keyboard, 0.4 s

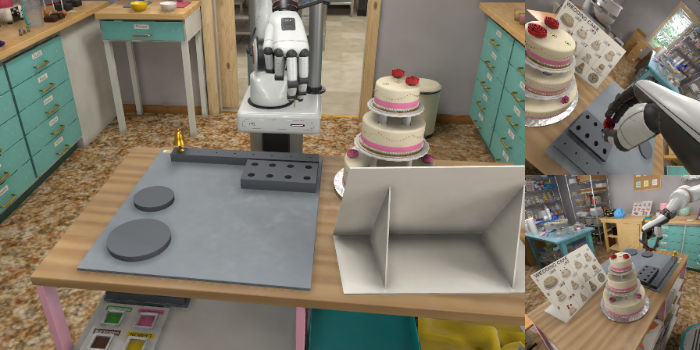R 74 442 1205, -1 100 1, 3 1 -100, 23, tips 22 45 176, 34 89 178, 9 88 178, -14 61 80, -31 59 73. Base. Camera 694, -1 50 87, 100 2 0

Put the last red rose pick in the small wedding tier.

> d79 r50 s32 x15
